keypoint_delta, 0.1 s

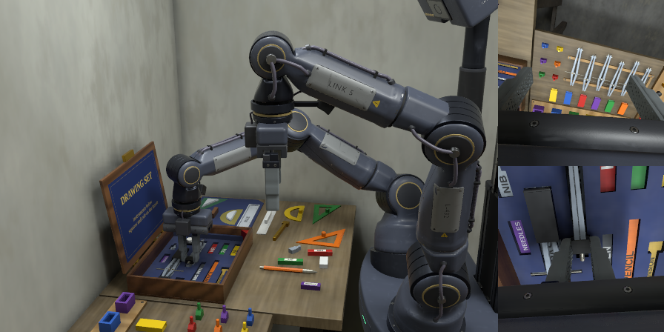R -162 665 1253, 0 100 0, 98 0 -22, 20. L 33 351 890, 0 100 0, -8 0 -100, 110. Base. Camera 695, -1 33 94, 100 3 0

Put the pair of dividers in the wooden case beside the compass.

R500505500510500497490499502 L500500500500500500500500500 B500500500
